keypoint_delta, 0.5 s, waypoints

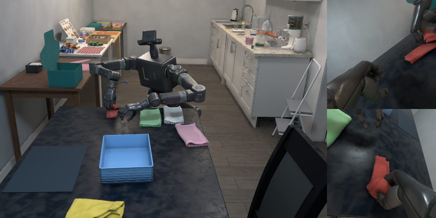R -334 846 2136, 8 97 25, -28 26 -93, 13, tips 17 39 120, 21 64 124, 4 69 124, -13 69 122, -27 71 109. L -222 826 1899, -45 89 -6, 88 45 11, 30, tips 15 -24 124, 21 -69 125, 4 -69 125, -12 -69 122, -28 -71 109. Base. Camera 1632, 1 37 93, 100 -2 0

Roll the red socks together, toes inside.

R491502469514475545513492542t498494503i500500501m500497500r500494500l500494500 L500500500504502501496497500t500501500l500500500 B500500500
